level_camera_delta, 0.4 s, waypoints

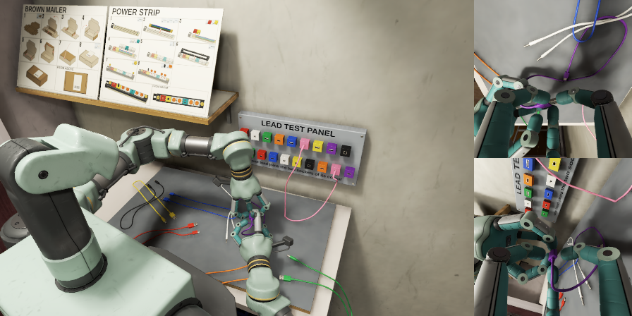R 7 689 695, -7 -7 99, -21 98 6, 27, tips 0 -21 133, 18 11 132, -19 11 133. L 5 692 715, 13 99 -4, -13 5 99, 14, tips 0 14 132, 13 -6 132, -15 -8 132. Base. Camera 799, -3 56 83, 100 6 0

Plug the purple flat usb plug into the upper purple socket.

R499502509500500500500t500499500i501501500m500500500 L500500500500500500497t500499500i498500499m503500498 B500500500
